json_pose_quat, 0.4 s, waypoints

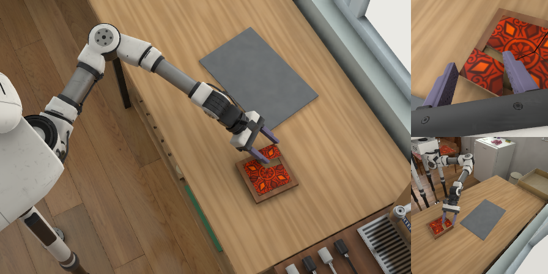R 758 -374 43, 29 -74 -61, -93 -36 -1, 62. Camera 110 -835 1716, 29 33 -90, 74 -67 -1
{"arm": {"position": [0.758, -0.374, 0.043], "rotation": [0.245, 0.738, -0.510, 0.367], "gripper": 0.062}}

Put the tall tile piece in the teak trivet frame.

{"arm": {"position": [0.748, -0.387, 0.041], "gripper": 0.054}}
